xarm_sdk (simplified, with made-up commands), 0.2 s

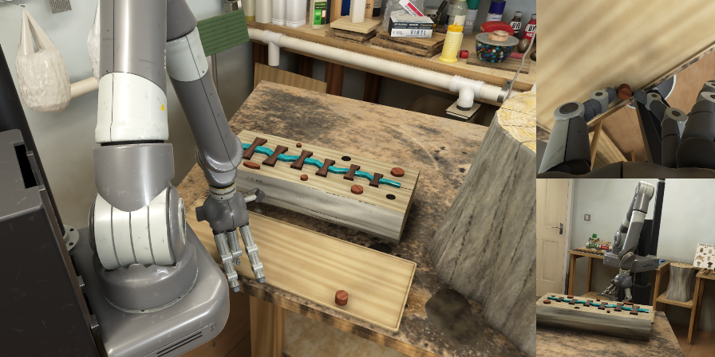R 289 204 38, -1 -6 -100, -10 -99 6, 30, tips 0 -29 175, 30 123 158, 0 24 178, -30 122 160. Base. Camera -34 -510 794, 43 70 -57, 85 -52 0
arm.set_servo_cartesian([289.3, 204.0, 38.2, 176.8, 0.0, -6.0])
arm.set_gripper_position(166)
arm.move_thumb(0.0, -28.6, 175.4)
arm.move_index(30.3, 123.4, 158.2)
arm.move_middle(0.0, 24.4, 177.9)
arm.move_ring(-30.3, 121.8, 159.6)
base.move(0.0, 0.0, 0.0)

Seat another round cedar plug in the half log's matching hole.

arm.set_servo_cartesian([289.2, 204.0, 35.6, 176.9, 0.0, -6.1])
arm.set_gripper_position(126)
arm.move_thumb(0.0, -24.6, 175.4)
arm.move_index(30.3, 125.7, 156.3)
arm.move_middle(0.0, 19.9, 177.9)
arm.move_ring(-30.3, 124.6, 157.0)
